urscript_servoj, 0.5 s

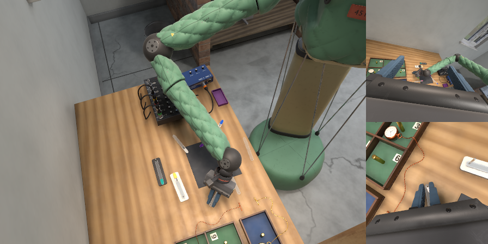R joints 44 61 -80 110 -162 61 87, 706 -393 837, 57 -18 -80, -30 -95 0, 12. L joints 85 45 -74 111 -57 37 -16, 738 -25 1432, 7 -94 -32, -94 -17 29, 110. Torso joints 862. Camera 1013 -342 1896, -51 -21 -83, -27 96 -8
servoj([0.7623, 1.0729, -1.3948, 1.9185, -2.8285, 1.0704, 1.5214]) # right
rq_move(227) # right
servoj([1.4900, 0.7893, -1.2881, 1.9403, -0.9862, 0.6503, -0.2749]) # left
rq_move(0) # left
set_torso([0.862])

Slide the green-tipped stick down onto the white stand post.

servoj([0.7738, 1.1036, -1.3832, 1.9516, -2.8024, 1.0715, 1.4943]) # right
rq_move(236) # right
